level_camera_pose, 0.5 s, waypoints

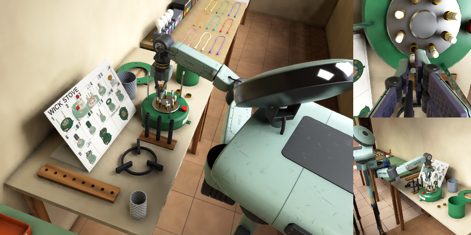R 3 792 1027, 0 100 -1, 96 0 -30, 6. Base. Camera 959, 7 67 74, 99 -10 0
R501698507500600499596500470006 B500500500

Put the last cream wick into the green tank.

R502701508500600500595500470000
